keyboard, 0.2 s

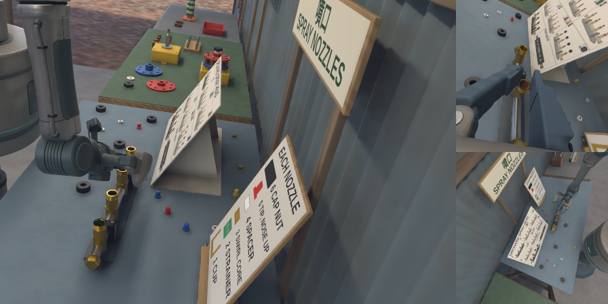R -161 524 824, 28 51 82, 96 -17 -22, 19. Base. Camera 1460, 8 48 87, 99 -16 0

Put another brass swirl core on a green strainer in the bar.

> r3 z10
